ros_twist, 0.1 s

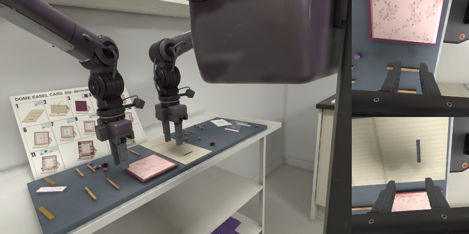R 397 -30 978, 0 -1 -100, -100 -1 0, 48. L 377 172 979, 0 -3 -100, -100 -1 0, 30. Base. Camera -129 386 1221, 75 -62 -24, -65 -75 -8

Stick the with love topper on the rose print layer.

right_twist: {linear: {x: 0.006, y: -0.287, z: 0.003}, angular: {x: 0.02, y: -0.01, z: -0.01}}
right_gripper: {position: 0.078}
left_twist: {linear: {x: 0.000, y: 0.000, z: 0.000}, angular: {x: 0.00, y: 0.00, z: 0.00}}
left_gripper: {position: 0.030}
cmd_vel: {linear: {x: 0.000, y: 0.000}, angular: {z: 0.00}}
